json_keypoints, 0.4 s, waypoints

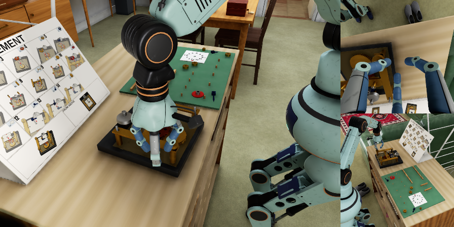R 391 424 94, -2 2 -100, 67 74 0, 37, tips 0 -24 146, 24 14 146, -24 14 146. Base. Camera 240 786 500, 25 -75 -61, -95 -31 -1
{"arm": {"points": [394.2, 421.6, 213.6, 372.1, 402.3, 93.8, 410.3, 444.9, 93.6], "thumb": [0.0, -24.2, 145.8], "index": [24.0, 13.8, 146.3], "middle": [-23.9, 14.2, 146.0]}, "base": [0.0, 0.0, 0.000]}

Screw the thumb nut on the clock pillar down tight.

{"arm": {"points": [398.2, 399.2, 212.3, 380.6, 374.3, 92.4, 410.6, 425.8, 92.2], "thumb": [0.0, -27.4, 146.2], "index": [24.1, 14.3, 146.3], "middle": [-23.8, 14.0, 146.0]}, "base": [-0.5, -0.5, -0.001]}
